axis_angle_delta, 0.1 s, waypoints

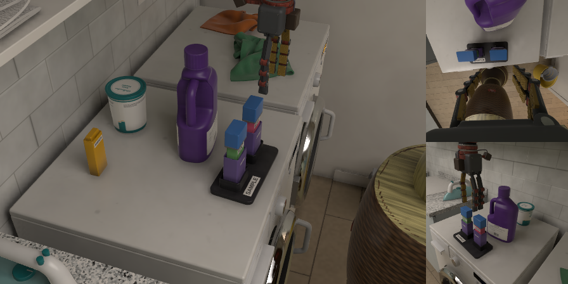R 463 -1 261, 0 0 -100, 18 -98 0, 80. Camera 30 858 835, 44 -64 -62, -82 -57 0

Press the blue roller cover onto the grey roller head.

done
